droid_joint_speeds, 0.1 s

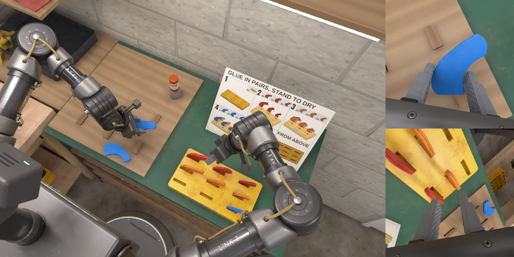R joints 107 38 -113 97 -64 37 82, 493 -218 179, -29 37 -88, -88 25 39, 28. L joints 104 17 -116 127 -62 -29 -20, 488 101 123, 43 -16 -89, -55 -83 -12, 45. Torso joints 775. Base. Camera 160 -327 1116, 38 22 -90, 51 -86 1

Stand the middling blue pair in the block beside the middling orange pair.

[-0.28, -0.38, 0.31, -0.71, 0.08, 0.49, 0.41, 0.75, -0.06, -0.29, 0.11, -0.18, 0.05, -0.49, -0.32, 0.62, 0.000, 0.000, 0.000, 0.00]
